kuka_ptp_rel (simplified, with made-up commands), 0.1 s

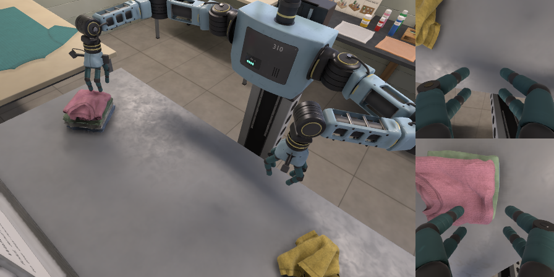R joints 80 81 -82 80 -85 80 -39, 474 -516 130, 13 10 -99, -79 -59 -17, 59, tips 19 -38 131, 19 38 131, -19 38 131, -19 -38 131. L joints 85 74 -81 129 -89 94 -25, 372 258 166, 0 0 -100, 17 -99 0, 44, tips 18 30 131, 19 -30 131, -19 -30 131, -19 31 131. Torso joints 680. Base. Camera 888 328 787, -56 -38 -74, -64 77 9

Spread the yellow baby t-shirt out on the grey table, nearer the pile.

R: PTP_REL {A1 0.62, A2 -0.27, A3 0.51, A4 -0.25, A5 -0.17, A6 1.11, A7 0.11}
R: GRIP(60.1)
L: GRIP(43.6)
